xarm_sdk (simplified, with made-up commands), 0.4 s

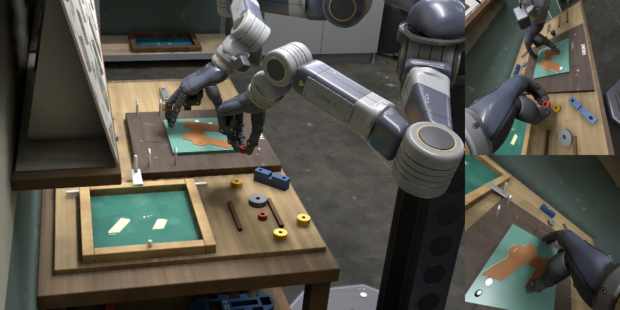R 462 -93 67, -1 0 -100, 99 -11 -1, 96, tips 16 -12 123, 24 106 124, 6 106 125, -10 40 66, -21 39 60. L 408 126 110, 0 1 -100, -50 87 1, 11, tips 15 -32 124, 24 -59 126, 6 -56 125, -10 -41 60, -21 -40 54. Base. Camera 733 1335 727, -22 -86 -46, -97 22 5
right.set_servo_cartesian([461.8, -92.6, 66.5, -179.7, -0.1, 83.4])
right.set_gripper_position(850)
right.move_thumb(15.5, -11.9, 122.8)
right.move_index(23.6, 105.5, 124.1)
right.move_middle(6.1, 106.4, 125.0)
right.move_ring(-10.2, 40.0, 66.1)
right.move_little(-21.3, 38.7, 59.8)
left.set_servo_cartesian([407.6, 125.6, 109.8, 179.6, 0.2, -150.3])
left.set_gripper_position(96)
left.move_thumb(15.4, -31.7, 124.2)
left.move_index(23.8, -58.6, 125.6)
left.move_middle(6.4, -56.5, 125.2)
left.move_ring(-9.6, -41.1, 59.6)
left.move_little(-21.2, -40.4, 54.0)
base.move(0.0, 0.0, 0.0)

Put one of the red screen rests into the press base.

right.set_servo_cartesian([492.1, -92.3, 72.1, -179.6, -0.1, 83.9])
right.set_gripper_position(693)
right.move_thumb(14.5, 5.1, 123.8)
right.move_index(23.6, 89.5, 125.1)
right.move_middle(6.1, 94.4, 125.0)
right.move_ring(-10.3, 40.1, 65.6)
right.move_little(-21.0, 38.6, 59.9)
left.set_servo_cartesian([396.6, 106.3, 102.3, 179.6, 0.2, -150.3])
left.set_gripper_position(0)
left.move_thumb(16.0, -35.7, 123.2)
left.move_index(23.0, -54.8, 124.5)
left.move_middle(6.3, -55.6, 124.1)
left.move_ring(-9.7, -41.2, 59.4)
left.move_little(-20.9, -40.5, 53.9)
base.move(-0.1, 0.1, 0.0)
